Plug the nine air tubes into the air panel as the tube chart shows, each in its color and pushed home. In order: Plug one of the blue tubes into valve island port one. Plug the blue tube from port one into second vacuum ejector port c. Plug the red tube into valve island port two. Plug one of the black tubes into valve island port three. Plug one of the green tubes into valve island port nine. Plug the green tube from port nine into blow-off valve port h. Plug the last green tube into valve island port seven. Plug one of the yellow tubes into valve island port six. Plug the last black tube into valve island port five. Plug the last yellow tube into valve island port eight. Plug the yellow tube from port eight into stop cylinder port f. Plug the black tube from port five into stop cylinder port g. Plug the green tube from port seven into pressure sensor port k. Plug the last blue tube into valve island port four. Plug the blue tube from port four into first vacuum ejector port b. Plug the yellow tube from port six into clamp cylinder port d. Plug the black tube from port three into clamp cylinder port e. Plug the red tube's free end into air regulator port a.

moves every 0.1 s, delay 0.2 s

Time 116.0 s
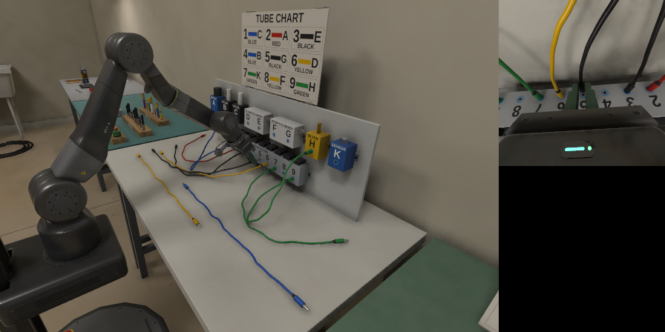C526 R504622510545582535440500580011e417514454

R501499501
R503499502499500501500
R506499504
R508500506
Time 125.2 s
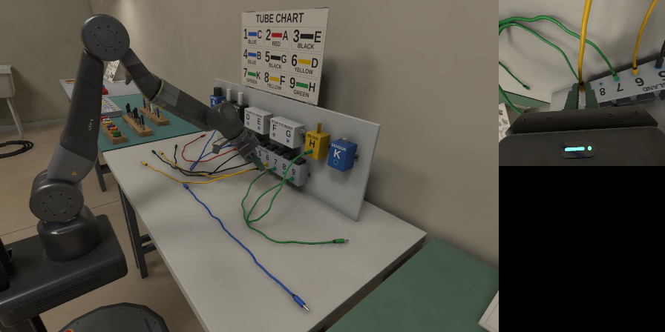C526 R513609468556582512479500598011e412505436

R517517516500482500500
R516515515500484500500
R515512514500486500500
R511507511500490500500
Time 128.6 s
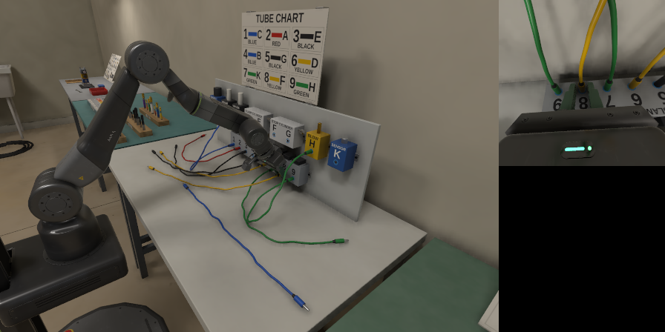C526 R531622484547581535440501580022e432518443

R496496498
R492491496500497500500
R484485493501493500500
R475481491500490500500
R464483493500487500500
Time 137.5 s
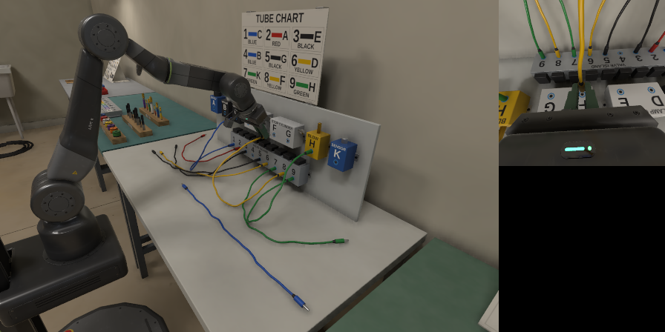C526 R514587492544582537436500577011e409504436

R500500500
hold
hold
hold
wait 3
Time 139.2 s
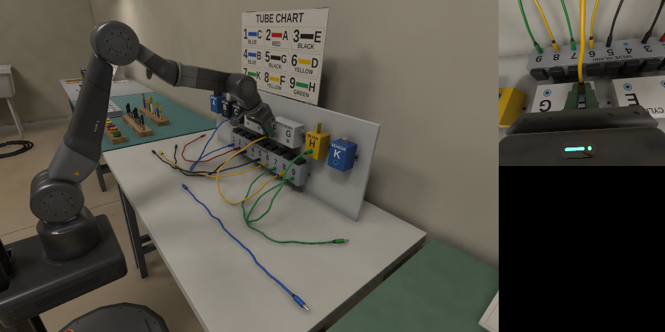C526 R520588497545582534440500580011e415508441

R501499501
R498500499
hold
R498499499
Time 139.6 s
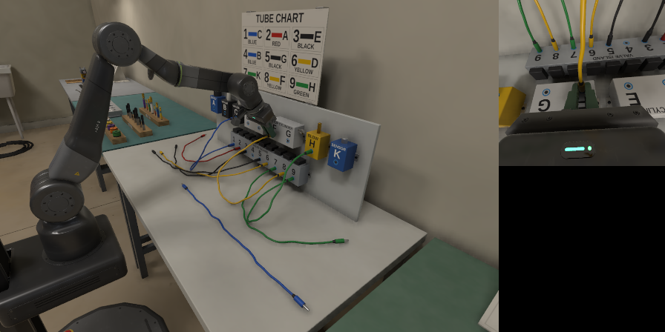C526 R521588497545582534440500580011e415508441

hold
hold
hold
R498499499500500500510
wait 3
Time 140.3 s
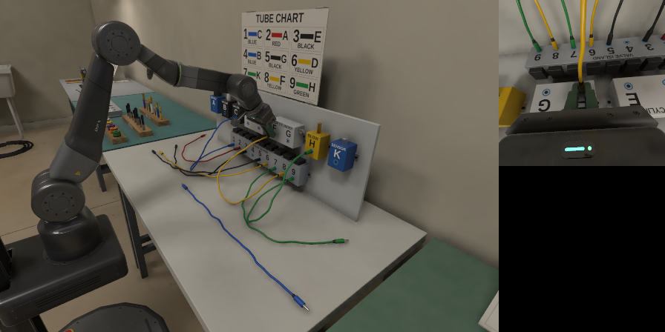C526 R521588497547581535440500580011e414507441

hold
hold
R499499499
R495494497500498500500
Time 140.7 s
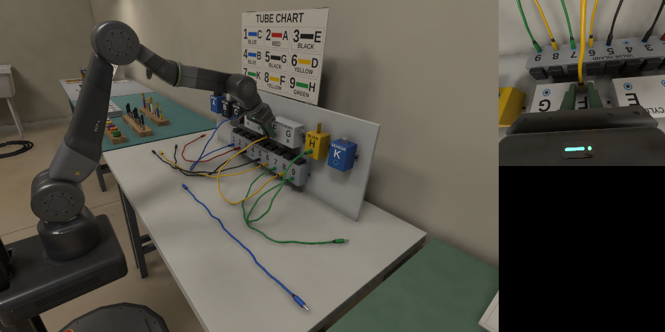C526 R520588497546581535440500580021e414507441

R489488494500495500500
R479483494500491500500
R470482497500488500500
R461487506500486500500
R455495516500485500500
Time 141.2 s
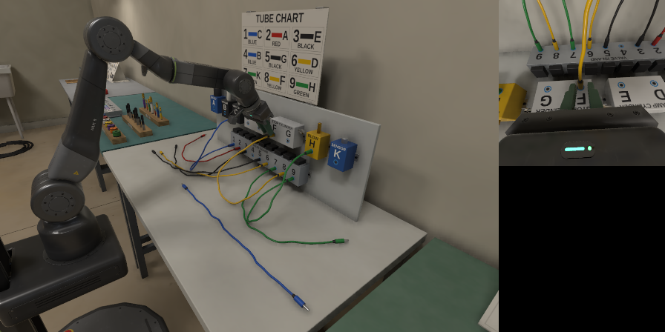C526 R516584495544582538434500575021e410504437

R452501524500484500500
R450503527500484500500
R449504527500483501500
R449504527500483501500
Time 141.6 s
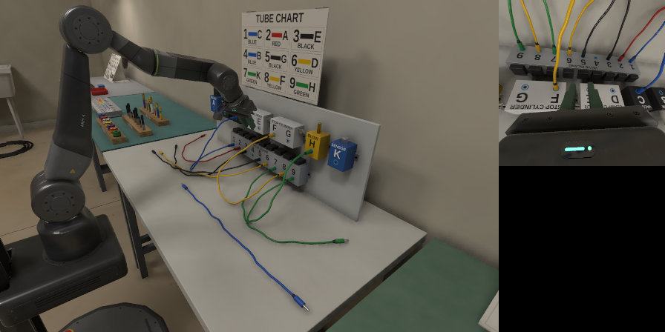C526 R498581501535581547419501559021e400500433

R449505527500484500500
R449505528500484500500
R449505527500483501500
R449505527500483501500
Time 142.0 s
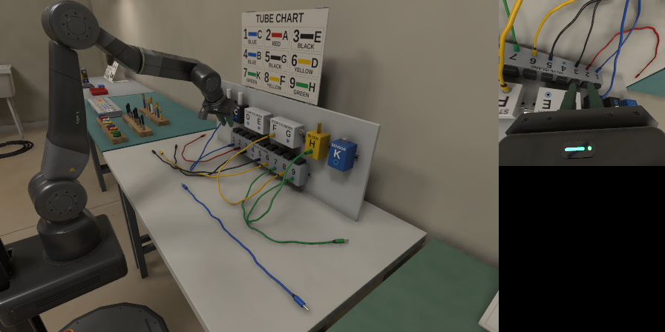C526 R475583513522581554407501537021e393498432

R449504527500484500500
R449505527500484500500
R450506526500483501500
R451508525500484501500
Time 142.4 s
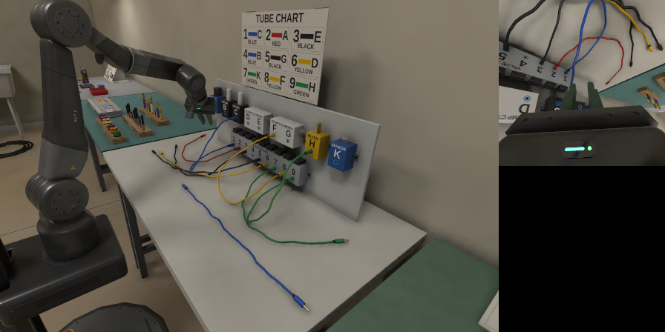C526 R453586525509582557401501514021e388497433

R452511525500484500500
R453514524500484500500
R454518523501485501500
R456521522501486501500
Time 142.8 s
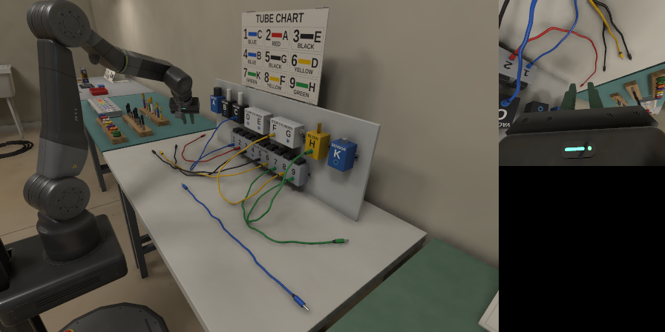C526 R432590536495582557401501489021e385497437

R457524522500486500500
R459527521500487500500
R460531520500487501500
R461533519500487501500
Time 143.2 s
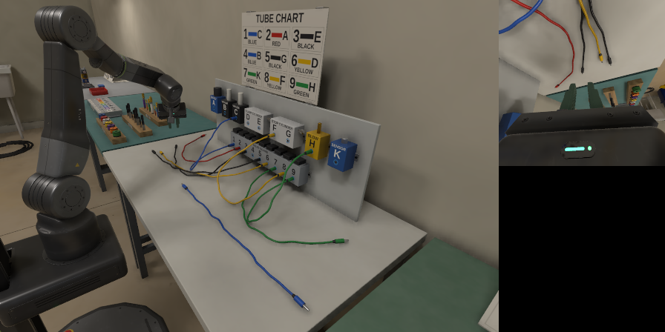C526 R412599546482582554405501468021e383500446

R462534519500488500500
R463534518501488500500
R466531515501489500500
R472526513500491500500
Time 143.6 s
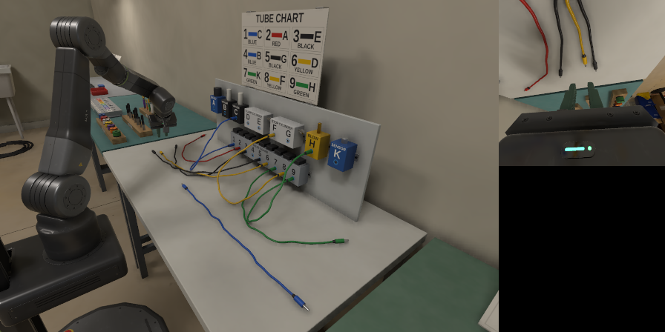C526 R395613555472582549413500451021e382506459

R480517509500493500500
R488510504500496501500
R495504501
hold
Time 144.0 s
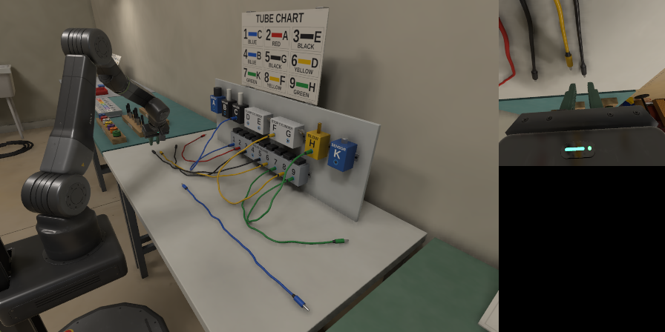C526 R382625561465582545421500439021e380512470

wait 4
R500499498
hold
hold
hold
R500501499501499500500
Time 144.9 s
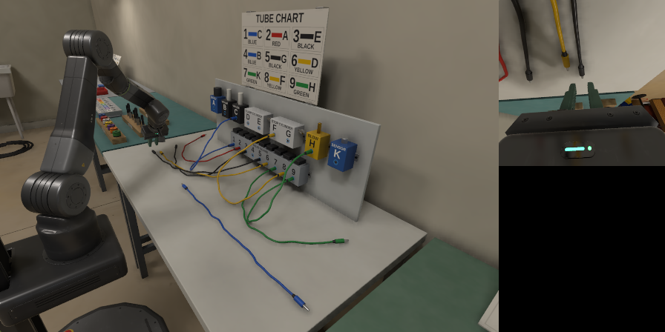C526 R381627562464582545422500438021e380513472

R500503499
R500508498501500500500
R500512498
R500515498501500501500
R500516499502500501500
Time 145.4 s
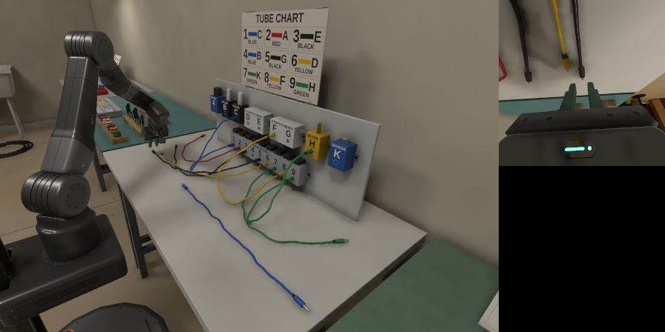C526 R381629562464582545422500437021e380514473

R500513498
R499507498
R499503498
hold
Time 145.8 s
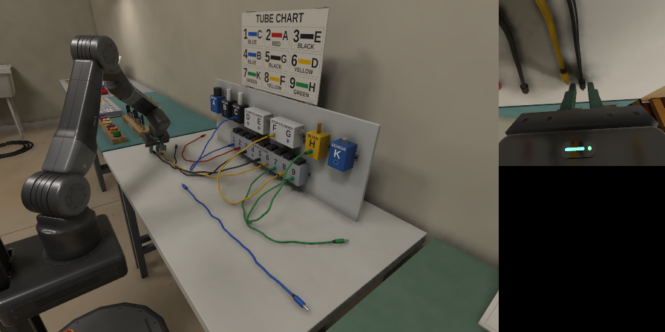C526 R381635561463580547422501437021e381517476

R500499499
R500499499500500501478
hold
hold
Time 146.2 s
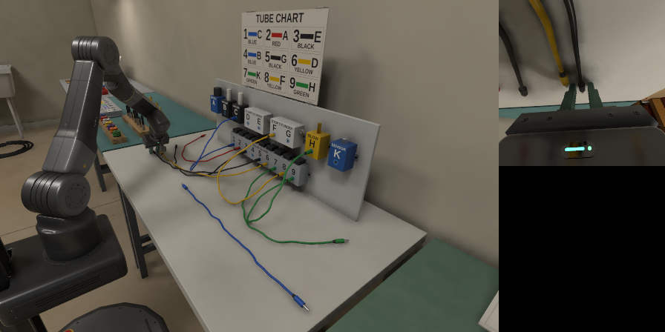C526 R381636561463580547422501437021e381517477

hold
hold
hold
R500490499500502499500
R502481498500505499500
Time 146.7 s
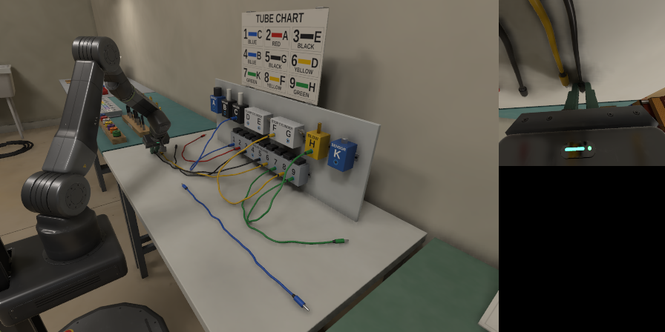C526 R381636561462580547422500437011e382517477

R510472493501508500500
R519468488501511500500
R530467482500512500500
R537469477499511500500
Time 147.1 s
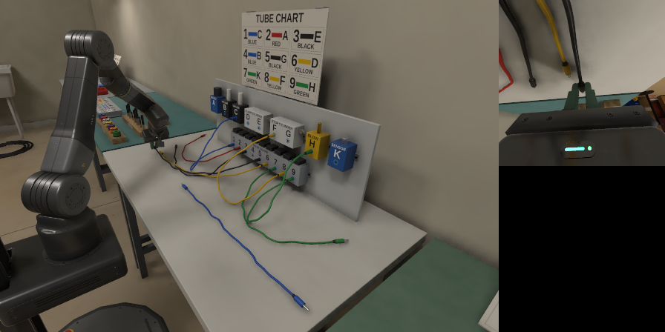C526 R384628560467580550417501445011e381513471

R541470474499511500500
R541470473500512499500
R541471473500512499500
R541471473500512500500
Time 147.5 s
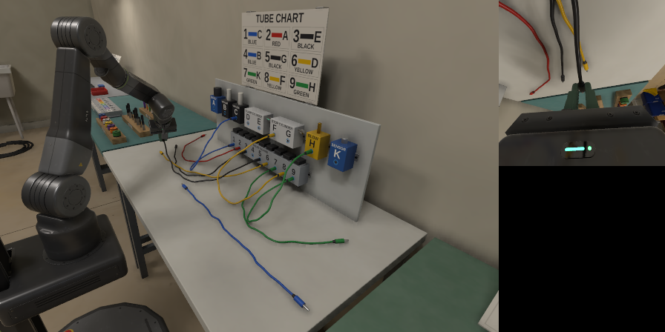C526 R400614550476580555408500460011e383505457

R541471473499512500500
R541471474499512500500
R541471474500512500500
R542471474500511499500
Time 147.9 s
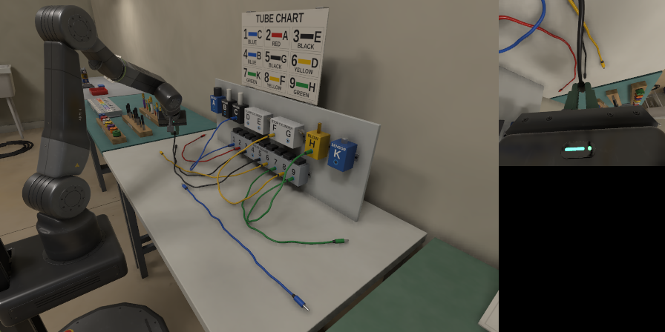C526 R418602539487581558403500477011e384499444

R542472473499511499500
R541475473499512500500
R542478472500513500500
R544481472500513499500
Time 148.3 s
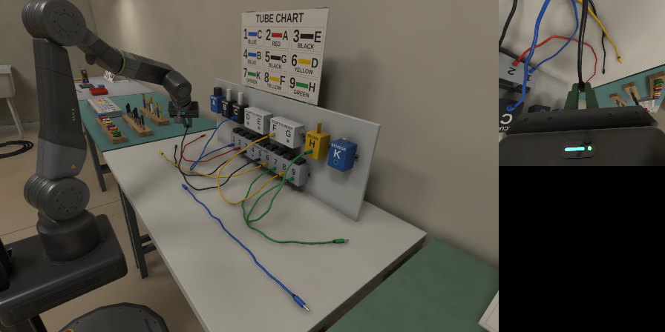C526 R437590528497581559400500494011e384496433

R544485471499513500500
R544489471499513500500
R545492470500513499500
R546496469500513499500
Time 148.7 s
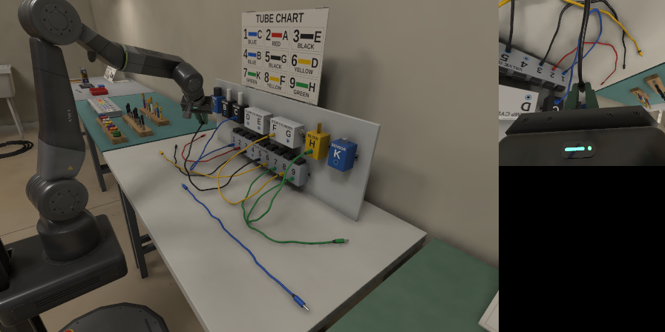C526 R456582516508581558401500514011e385495428

R547499469499513500500
R547501469499514500500
R547503469500514500500
R547503468500514499500
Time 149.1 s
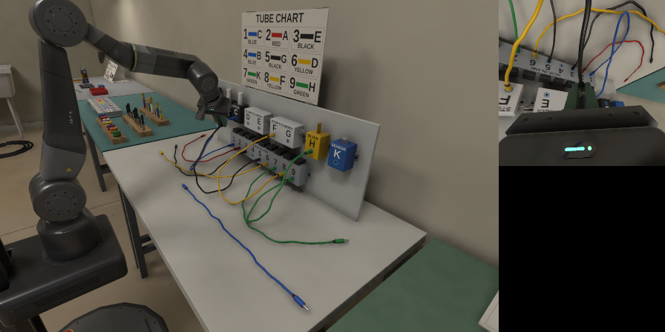C526 R476581503519581555406500533011e390496427

R548504468499514499500
R547503468499514500500
R547503468500514500500
R546503469500514500500
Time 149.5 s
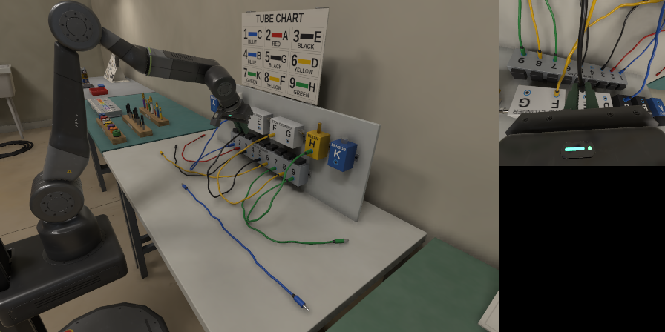C526 R498583490530582549414500552011e399498428

R543504474499513499500
R538505482499513499500
R531506492500513499500
R524507500500512499500
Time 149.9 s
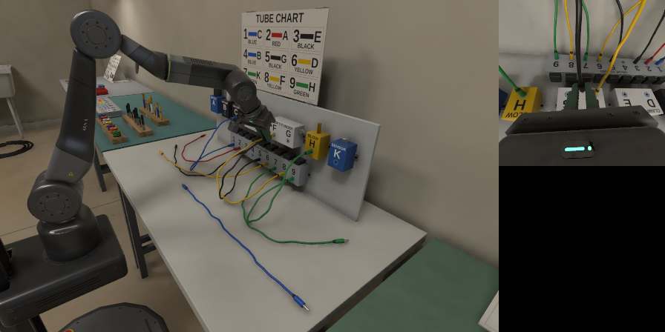C526 R518585478539582542427500568011e410502429

R515506504500509499500
R507503505500506500500
R502501503
R500499501
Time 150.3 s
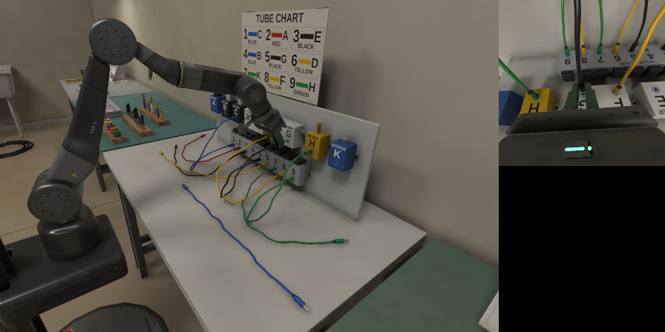C526 R527588478545582535438500579011e417506433

hold
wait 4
R498500500
hold
hold
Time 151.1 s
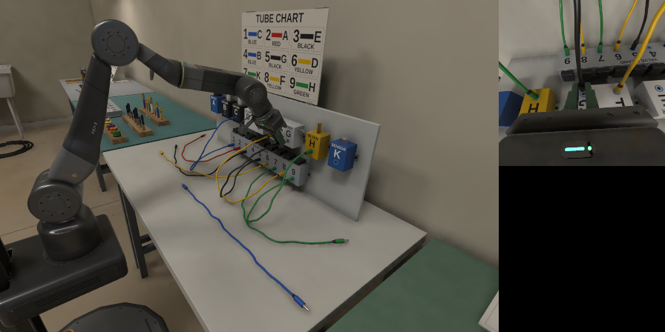C526 R528588479546582535439500579011e417507434

hold
R501499502501501497500
R504498504503501496500
R506499505503500497500
R507500505
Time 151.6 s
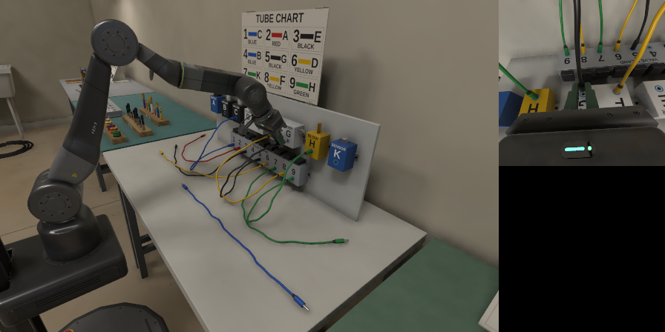C526 R528588479547581535440501580011e417507434

R508500507
R509499507
R508499507
R508499507
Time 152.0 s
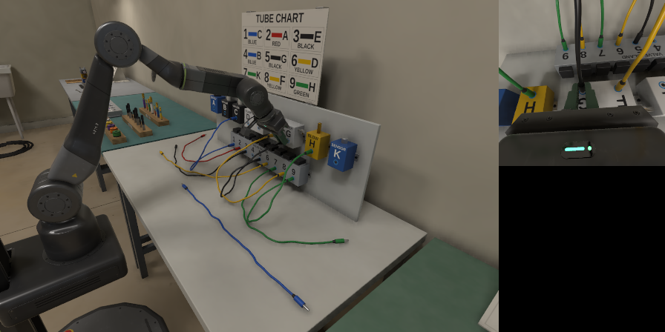C526 R531588481549579537440500580011e419508435

R507499506
R505499504
R502499502
R499499500
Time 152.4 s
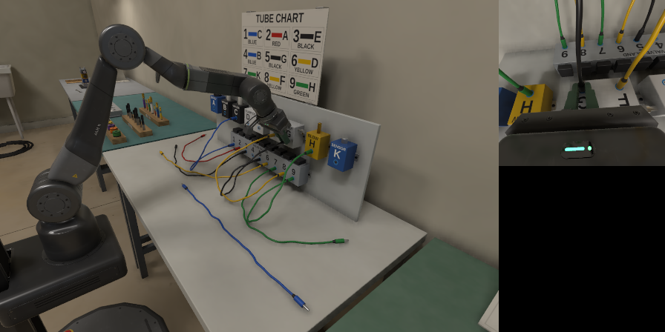C526 R532588482548580536440500580011e421509436

R498499499
hold
hold
hold
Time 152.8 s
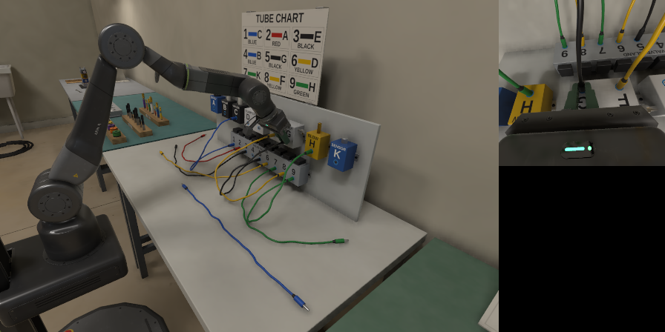C526 R532588482549579537440500580011e420508435

R499499500500500499510
hold
hold
hold
R498498499
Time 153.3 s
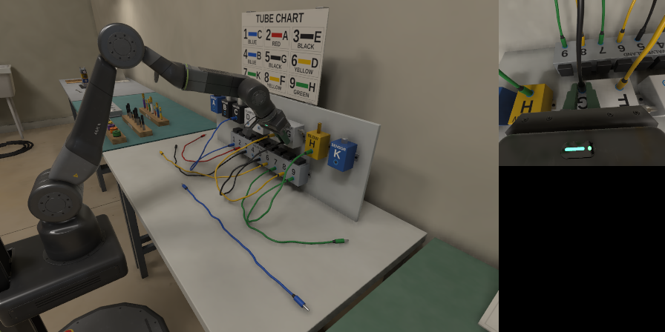C526 R532588482550579537440501580022e420508435

R494494496500502500500
R491488492500505500500
R490483483500508500500
R492483475500510500500
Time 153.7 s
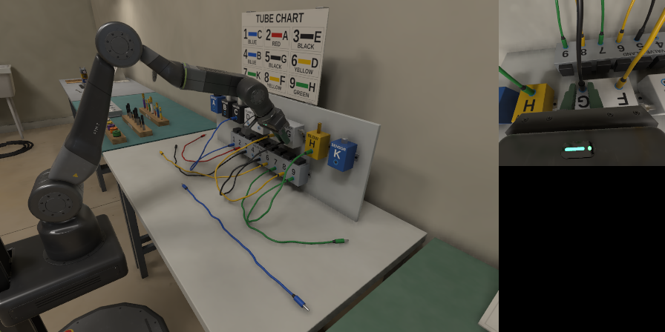C526 R531586481550579536442501581021e419508435

R503490465500510501500
R515499459500509501500
R525507454499508501500
R528509453499508501500
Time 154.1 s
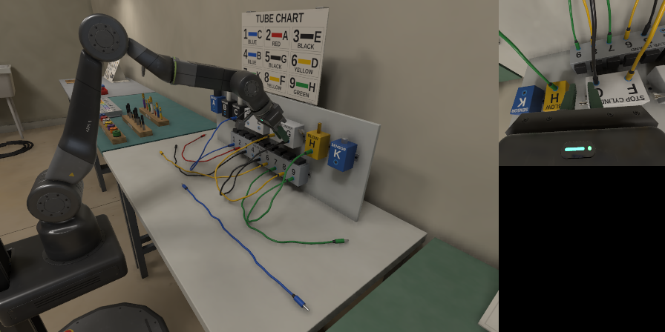C526 R531581469554579529453500588021e413504431

R528510453499508501500
R527512454500508501500
R526515455500507500500
R525519458499507500500
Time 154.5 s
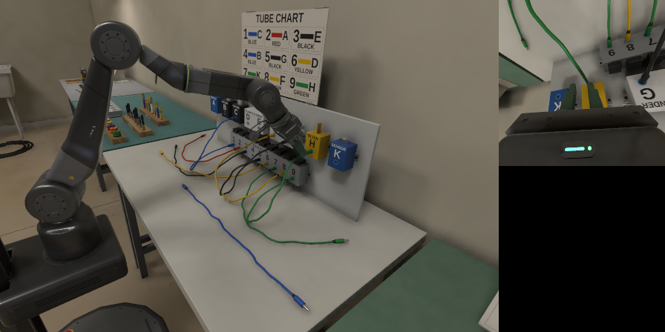C526 R543586449556580521464500593021e422508427

R523524461499507501500
R522527464500506501500
R520532465500506500500
R518535467499505500500
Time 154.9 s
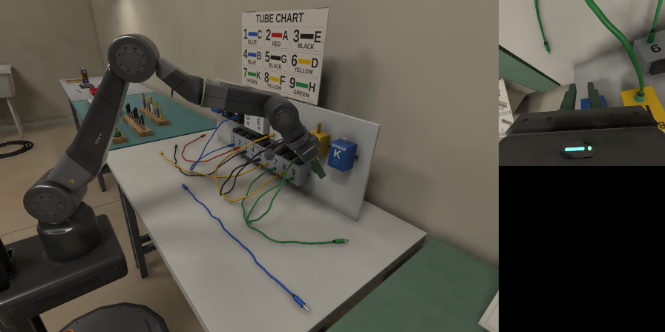C526 R555596431556581515474500596021e433514422

R517539471499505500500
R516542473500505500500
R513540476500504500500
R511534480500503500500
